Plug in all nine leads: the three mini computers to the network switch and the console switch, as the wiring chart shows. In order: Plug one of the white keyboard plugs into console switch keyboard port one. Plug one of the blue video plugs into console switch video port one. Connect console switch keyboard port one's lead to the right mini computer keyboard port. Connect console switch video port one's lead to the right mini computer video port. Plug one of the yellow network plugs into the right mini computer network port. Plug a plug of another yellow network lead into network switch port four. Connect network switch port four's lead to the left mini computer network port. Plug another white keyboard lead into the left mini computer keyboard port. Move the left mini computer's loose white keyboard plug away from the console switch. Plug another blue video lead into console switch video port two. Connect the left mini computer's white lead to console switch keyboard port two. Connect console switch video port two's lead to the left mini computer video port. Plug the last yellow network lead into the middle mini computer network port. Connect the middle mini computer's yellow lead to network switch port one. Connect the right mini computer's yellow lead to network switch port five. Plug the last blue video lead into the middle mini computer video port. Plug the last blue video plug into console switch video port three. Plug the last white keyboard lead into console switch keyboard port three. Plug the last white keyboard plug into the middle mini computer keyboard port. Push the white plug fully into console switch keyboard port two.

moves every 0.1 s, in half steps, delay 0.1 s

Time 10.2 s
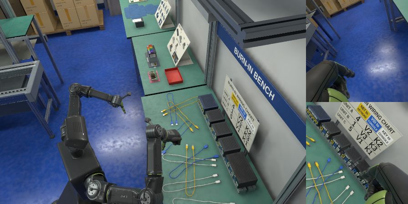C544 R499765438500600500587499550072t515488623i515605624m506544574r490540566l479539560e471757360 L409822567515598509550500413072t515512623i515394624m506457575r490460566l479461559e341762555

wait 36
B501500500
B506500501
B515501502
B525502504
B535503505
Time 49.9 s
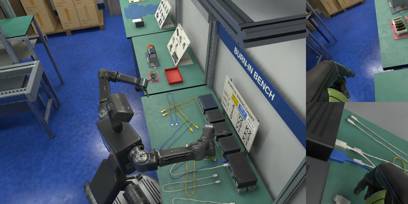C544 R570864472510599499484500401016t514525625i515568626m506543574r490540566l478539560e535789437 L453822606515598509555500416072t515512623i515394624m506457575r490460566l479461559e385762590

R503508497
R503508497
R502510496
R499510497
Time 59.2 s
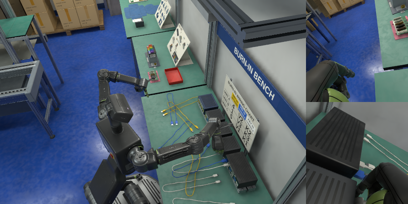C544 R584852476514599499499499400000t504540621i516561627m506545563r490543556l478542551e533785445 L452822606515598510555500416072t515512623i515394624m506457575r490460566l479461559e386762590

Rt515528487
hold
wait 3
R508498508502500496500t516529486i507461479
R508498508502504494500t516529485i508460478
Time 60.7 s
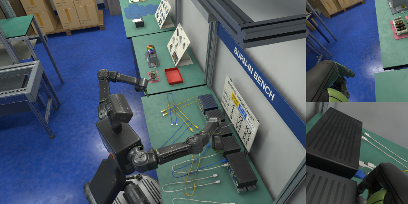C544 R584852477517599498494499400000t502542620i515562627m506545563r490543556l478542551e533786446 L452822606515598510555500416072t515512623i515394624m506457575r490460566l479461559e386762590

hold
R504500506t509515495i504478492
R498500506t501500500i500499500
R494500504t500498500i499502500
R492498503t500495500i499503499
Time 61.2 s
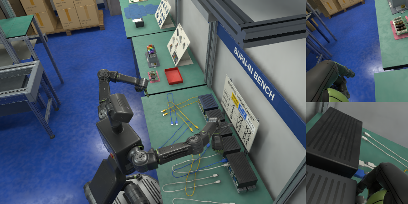C544 R584853477518598499494500400000t502541620i516565627m506545563r490543556l478542551e533785445 L453822606514598509555500416072t515512623i515394624m506457575r490460566l479461559e386762590

R492498499t503490501i499504498m500500502r500499502l500499501
Rt508489503i499502498m500500504r500500504l501497503
R495496496501496498500t510492503i499500498m500499504r500499504l500498504
R493498495499492497500t508496503i500498500m500499507r500497504l501498506
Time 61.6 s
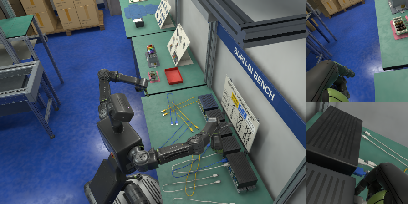C544 R583852478518598500496501400011t509530623i515568625m506544566r490542559l478540553e534784444 L452822606515598509555500416072t515512623i515394624m506457575r490460566l479461559e385762590

R492500492500488496500t505499501m500500504r500498504
R491500490501482492500m500501504r500498504l501500504
R487500488501478492500t502500500m500500502r500500502l500500502
R487500490501478492500i500499500m500500502r500500502l500500502
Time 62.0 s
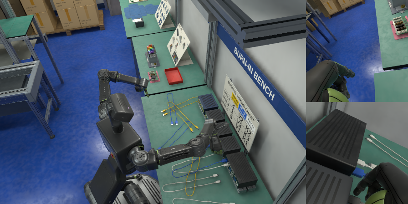C544 R581853476523597503509501400011t514529624i515566626m506544571r490540564l479539558e535781437 L453822606515598509555500416072t515512623i515394624m506457575r490460566l479461559e385762590

R490500492502484494500m500500502r500500502
R496498494502490496500m500500502r500500502
R497498497
hold
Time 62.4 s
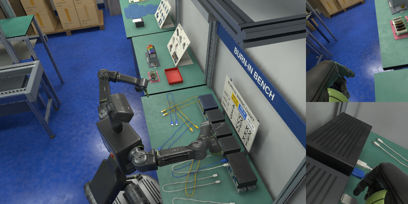C544 R580853475526596505517501401011t515529624i515566626m507544573r490540566l479539560e535780433 L453822606515598509555500416072t515512623i515394624m506457575r490460566l479461559e385762590

hold
Rt500504500i500494500
hold
Rt500504500i500494500
Rt500504500i501494500
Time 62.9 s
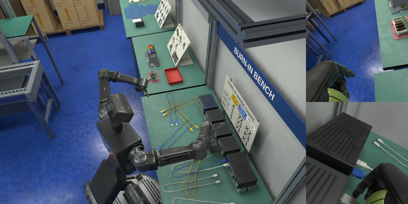C544 R580853475526596505517501401006t515531624i515561626m507544574r490540566l479539560e535780433 L453822606514598509555500416072t515512623i515394624m506457575r490460566l479461559e385762590

Rt500501500i500497499
Rt501512496i502487495m500500499r500501498l500500499
Rt503524491i505476489m500500497r500500497l501500497
Rt504532486i506470485
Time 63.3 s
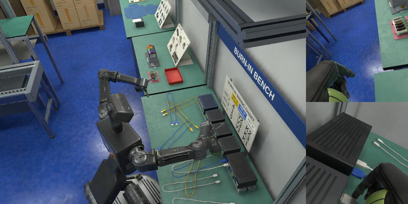C544 R580853475526596505517501401004t515532624i516558625m507544573r490540565l479539559e535780433 L453822606515598509555500416072t515512623i515394624m506457575r490460566l479461559e385762590

Rm500500497r500500497l501501497
Rt504531486i506470485m500500497r500500497l501500497
Rm500500497r500500497
Rm500500497r500500497l500500498
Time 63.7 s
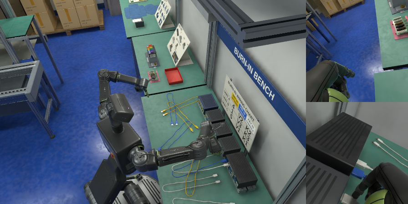C544 R580853475526596505517501401002t515534624i516558625m507544569r490540561l479539555e535780433 L453822606515598509555500416072t515512623i515394624m506457575r490460566l479461559e385762590

hold
Rm500500497r500501497l500500498
hold
Ri506469484m500500497l500501498
hold
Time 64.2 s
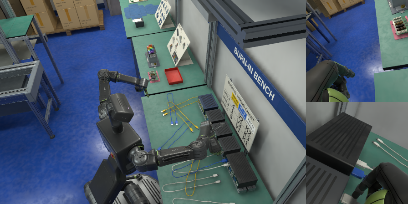C544 R580853475526596505517501401002t515534624i516558625m507544565r491541557l479540552e535780433 L453822606515598509555500416072t515512623i515394624m506457575r490460566l479461559e385762590

Rm500501498r499501499
hold
Rm500501499r499501499l500501499
R501498498
hold
R503498499501502498500r500502499
R506498500501504498500
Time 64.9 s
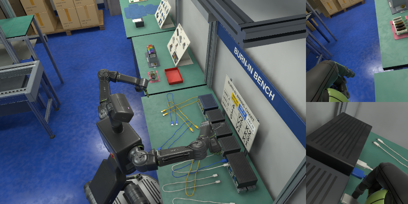C544 R580853475526596505517501401003t514534624i516558625m507545563r490542556l478541551e535780433 L452822606515598509555500416072t515512623i515394624m506457575r490460566l479461559e385762590

R508498501501504498500
R510498502501504498500
R511498505502504496500
R511498505502504496500t508529487
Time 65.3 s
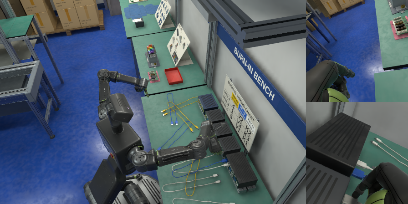C544 R581853475527596504513501401002t512535623i516559625m507545563r490543555l478541551e535781435 L452822606515598509555500416072t515512623i515394624m506457575r490460566l479461559e386762590

R511498505502504496500
R511498505502504496500
R512498503502504496500
R512500503502504496500
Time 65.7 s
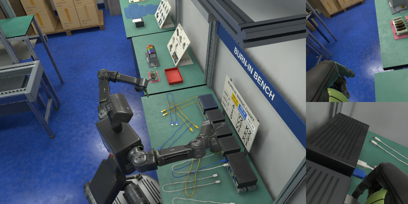C544 R582853476529596503510501400002t512535623i516559626m507545563r490543555l478541551e535781437 L452822606515598509555500416072t515512623i515394624m506457575r490460566l479461559e386762590

R512500503
hold
R512500503501500498500t510529487
hold
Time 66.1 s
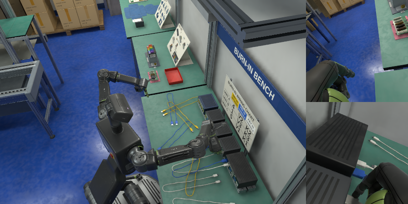C544 R582853476529596503508500400002t511535623i516559626m507545563r490543555l478541551e535782437 L452822606515598509555500416072t515512623i515394624m506457575r490460566l479461559e386762590

hold
R509500499502494501500t508522491i504476489
R506500496501490503500t503508498i501491497
R506498496501488503500t499499500i499501500
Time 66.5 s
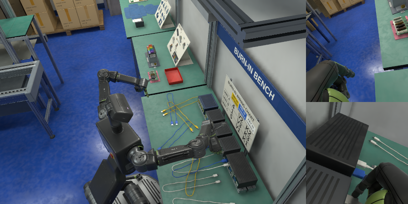C544 R582853476527596504512501401003t512535623i518560626m507545563r490543555l478541551e535781436 L452822606515598509555500416072t515512623i515394624m506457575r490460566l479461559e386762590

R504498495499490502500t499497500i497503500
R500500494499494502500t500495500i499504500
R498498495t503494500i500506499m500498503r500498504l500500503
R495488496500498500500t504494501m500499503l500499503
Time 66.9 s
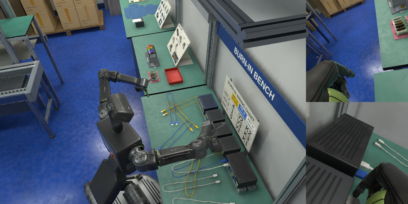C544 R582853476526596505516500401010t512529624i515564626m507545564r490543556l478541551e535781435 L453822607514599509555500416072t515512623i515394624m506457575r490460566l479461559e385762590

R491478496500496500500t503497501i500502500m500499507r500498507l501498506
R481462494502490501500m500500504l500499503
R467452497500480500500t501501500r500500502
R455464520501462498500m499500502r500500502l500500502e497460477
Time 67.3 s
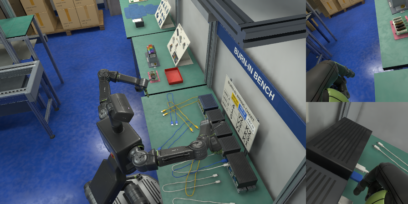C544 R579847475526596507522501402014t514526624i515567626m507544569r490541563l478540556e535778432 L453822606514598509555500416072t515512623i515394624m506457575r490460566l479461559e385762590

R446488547501446498500r500500502e497474492
R449512572501438498500m500500502e498494514
R455530583501438498500m500500502r500500502l501500502
R468546567500444500500m500500502
